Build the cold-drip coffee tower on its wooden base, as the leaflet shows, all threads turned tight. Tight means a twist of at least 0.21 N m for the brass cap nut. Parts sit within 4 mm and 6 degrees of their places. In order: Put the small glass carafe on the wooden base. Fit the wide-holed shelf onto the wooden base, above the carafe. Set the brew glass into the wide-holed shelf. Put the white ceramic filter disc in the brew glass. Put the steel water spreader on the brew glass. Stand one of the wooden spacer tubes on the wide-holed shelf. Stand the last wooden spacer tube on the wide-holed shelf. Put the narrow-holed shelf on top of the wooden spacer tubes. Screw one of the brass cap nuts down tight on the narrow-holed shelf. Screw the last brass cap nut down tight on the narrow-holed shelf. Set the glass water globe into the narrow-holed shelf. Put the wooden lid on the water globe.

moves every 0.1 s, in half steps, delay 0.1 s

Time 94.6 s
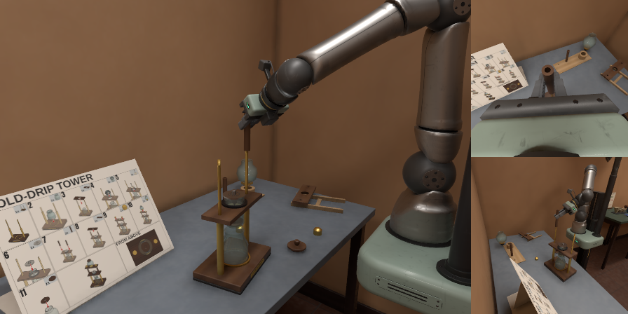C516 R500544477456558568584500555016e609473447

hold
hold
R500516500
R500536500
R500558500
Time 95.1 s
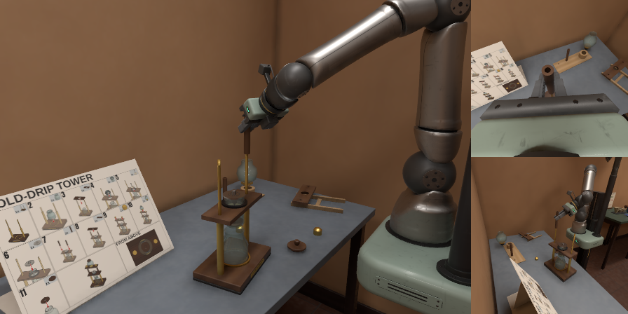C516 R500547477456559568584500555016e608473447

R500574500
R500582500
R500580500
R500570500
R500558500
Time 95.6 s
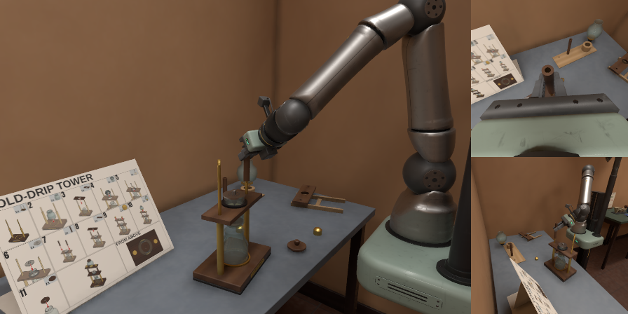C516 R500568478456559568584500555016e596475450

R500540500
R500524500
R502510500
hold
R500500500
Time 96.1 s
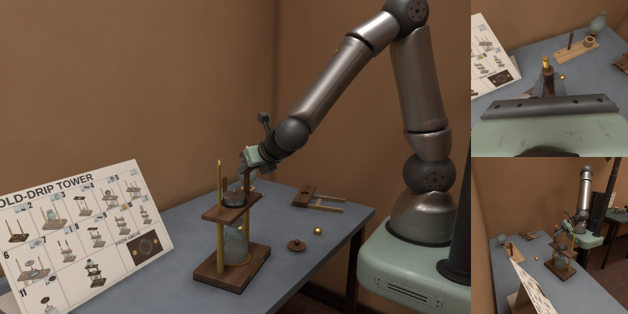C516 R500576478456559568584500555016e588477452

hold
R500500500500500500524
hold
hold
hold
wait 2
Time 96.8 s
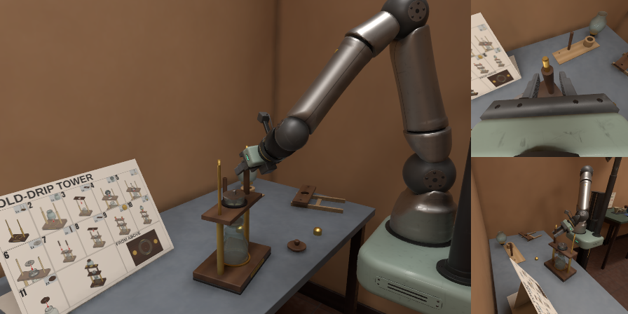C516 R500576478456559568584500555040e588477452

hold
hold
hold
R508494487
R518488473
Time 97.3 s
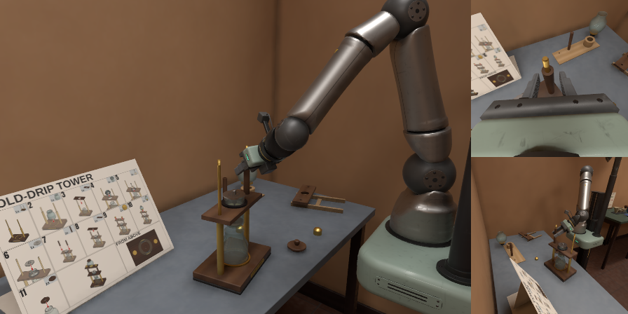C516 R500576478456559568584500555040e588477452

R530482459
R536482458
R542490481500502500500
R545502513500502500503
R549512543500504500500
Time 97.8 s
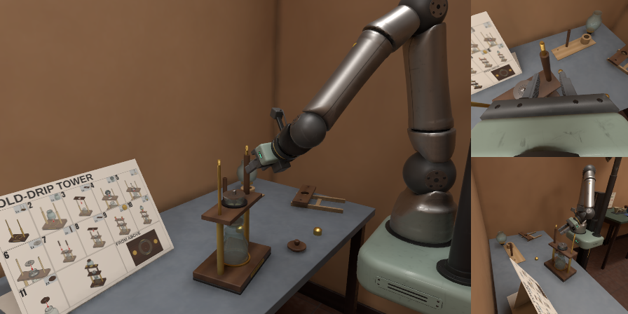C516 R509572469456559568584500554040e597475448

R550520561500504500500
R537530579500506500500
R518536590500508500500
R496540594500508500500
R480540592500508500503
